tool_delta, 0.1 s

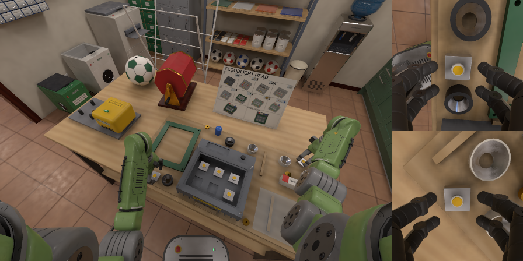R 559 721 385, 0 100 0, -87 0 -50, 52, tips 19 -34 146, 18 34 146, -18 34 146, -18 -34 146. L -203 721 309, 0 100 0, 35 0 94, 52, tips 18 34 147, 18 -34 147, -18 -34 146, -18 34 146. Base. Head 0 52. Camera 785, 0 79 62, 100 0 0

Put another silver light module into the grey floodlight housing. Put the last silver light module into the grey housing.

R500500499500500500501t500500500i500500500m500500500r500500500 L502501500500500500501t500501499i500500499m500500500r500500500 B500500500
